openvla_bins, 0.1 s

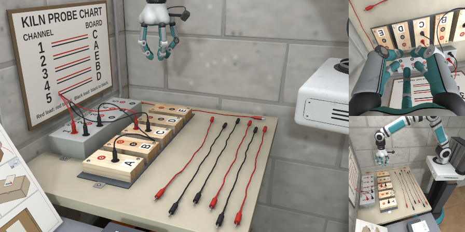R -51 -190 1023, 0 93 37, -100 3 -7, 35, tips 0 -25 147, 24 -8 147, 15 21 146, -15 21 147, -24 -8 147. Base. Camera 468, 0 -93 -38

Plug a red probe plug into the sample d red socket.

146 134 141 128 128 128 57 128 128 128 128 128 128 128 128 128 128 128 128 128 128 128 128 128 128
